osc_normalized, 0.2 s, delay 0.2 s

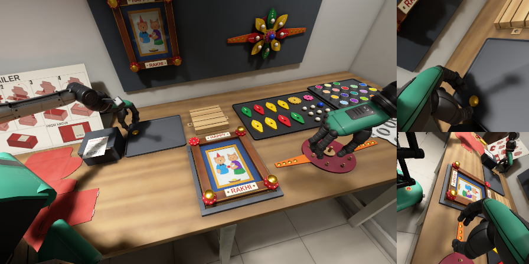R 545 -86 122, 0 0 -100, -40 92 0, 35, tips 15 22 124, 24 72 125, 7 72 125, -10 40 66, -21 39 60. L 448 564 65, 0 1 -100, -98 -20 0, 32, tips 15 -23 125, 24 -70 126, 6 -70 125, -10 -40 66, -22 -40 59. Base. Head 30 35. Camera 141 44 479, 62 41 -67, 49 -87 -7

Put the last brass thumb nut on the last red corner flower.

[0.000, 0.000, 0.000, 0.000, 0.000, 0.000, 0.26, 0.000, 0.000, 0.000, 0.000, 0.000, 0.000, 0.000, 0.000, 0.000, 0.000, 0.000, 0.000, 0.000, 0.000, 0.000, 0.012, 0.007, -0.109, -0.001, 0.000, -0.014, 0.34, 0.000, 0.000, 0.000, 0.000, 0.000, 0.000, 0.000, 0.000, 0.000, 0.000, 0.000, 0.000, 0.000, 0.000, 0.000, 0.000, 0.000, 0.000, 0.000, 0.000]
